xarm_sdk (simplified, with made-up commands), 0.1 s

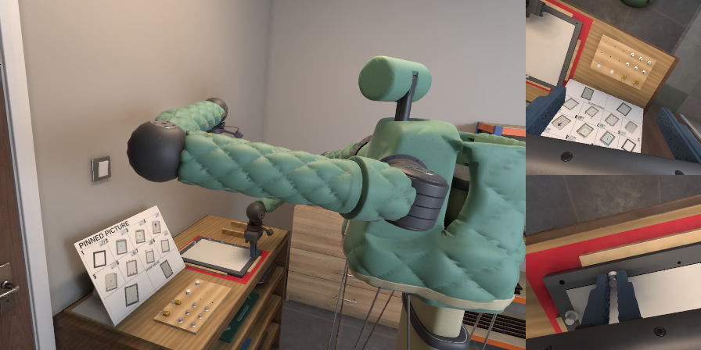R 522 -418 48, 0 0 -100, 19 98 0, 10. L 634 -97 510, 0 0 -100, 0 100 0, 110. Base. Camera 317 983 794, 13 -96 -25, -99 -15 6
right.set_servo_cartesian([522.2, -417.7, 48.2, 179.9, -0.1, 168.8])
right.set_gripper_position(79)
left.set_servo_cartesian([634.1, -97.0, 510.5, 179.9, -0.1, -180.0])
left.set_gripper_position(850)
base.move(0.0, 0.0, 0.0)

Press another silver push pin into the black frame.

right.set_servo_cartesian([520.0, -417.4, 35.9, 180.0, 0.0, 168.8])
right.set_gripper_position(2)
left.set_servo_cartesian([633.1, -96.7, 510.9, 179.9, -0.2, -180.0])
